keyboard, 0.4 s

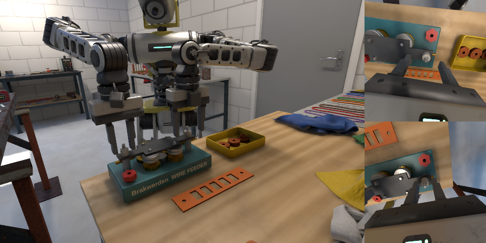R -154 213 455, 1 100 0, -84 0 -54, 33. L 10 212 550, 0 100 1, 89 0 45, 70. Base. Camera 327, -1 32 95, 100 5 0

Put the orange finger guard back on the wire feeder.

R> a32 r29 s4 L> d29 f3 s57 e41
